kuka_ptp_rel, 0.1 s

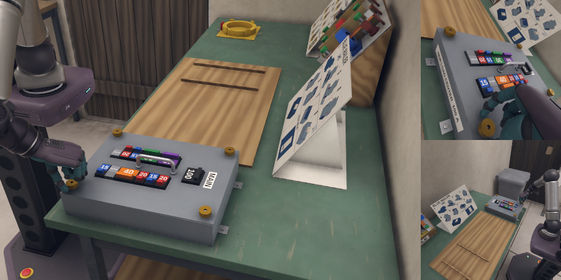R joints 52 37 -14 91 48 72 -128, 365 -345 90, 1 0 -100, 77 64 1, 10, tips 2 29 124, 30 64 125, 6 45 69, -10 42 62, -22 41 55. Torso joints 671. Base. Camera 844 -919 672, -21 80 -56, 96 26 1

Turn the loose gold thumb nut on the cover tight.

GRIP(0.0)
SET_thumb({thumb_x 6.1, thumb_y 6.2, thumb_z -0.9})
SET_index({index_x -4.5, index_y -6.5, index_z -2.0})
